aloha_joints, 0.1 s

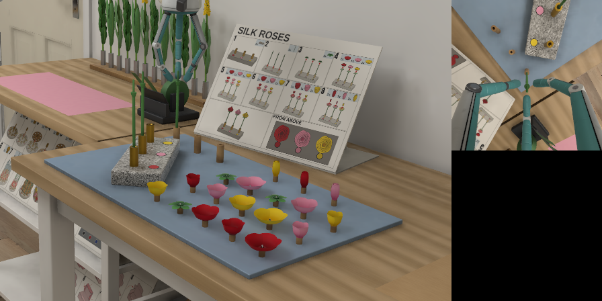R joints 93 0 -86 34 -93 93 100, 695 57 172, 0 0 -100, -41 91 0, 28, tips 0 -20 199, 18 10 199, -18 10 199. Torso joints 349. Base. Camera -320 -1257 515, 64 71 -30, 76 -65 5
[1.630, 0.001, -1.501, 0.599, -1.618, 1.625, 1.750, 0.16, 0.000, -0.020, 0.199, 0.018, 0.010, 0.199, -0.018, 0.010, 0.199, 0.349, 0.000, 0.000, 0.000]

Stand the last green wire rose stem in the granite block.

[1.586, 0.005, -1.514, 0.608, -1.632, 1.582, 1.754, 0.16, 0.000, -0.020, 0.199, 0.018, 0.010, 0.199, -0.018, 0.010, 0.199, 0.349, 0.000, 0.000, 0.000]
